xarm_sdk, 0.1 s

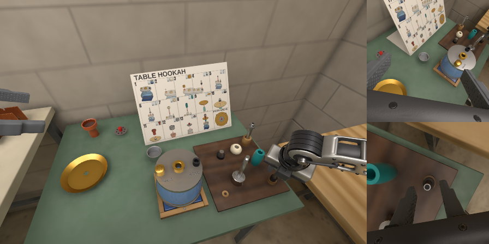R 402 -312 68, 23 -18 -96, -63 -77 0, 37. L 361 290 365, 58 -58 -57, -71 -71 0, 110. Base. Head 0 43. Camera 123 0 558, 73 0 -68, 0 -100 0
right.set_servo_cartesian([401.9, -311.8, 67.8, -179.8, -17.2, -39.3])
right.set_gripper_position(287)
left.set_servo_cartesian([360.6, 289.7, 365.4, -179.7, -55.2, -45.3])
left.set_gripper_position(850)
base.move(0.0, 0.0, 0.0)
head.move(-0.1, 43.1)

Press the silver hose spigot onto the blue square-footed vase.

right.set_servo_cartesian([405.1, -314.3, 51.2, -180.2, -17.5, -38.7])
left.set_servo_cartesian([360.5, 289.8, 365.5, -179.7, -55.2, -45.3])
base.move(-0.2, 0.0, 0.0)
head.move(-0.2, 43.0)
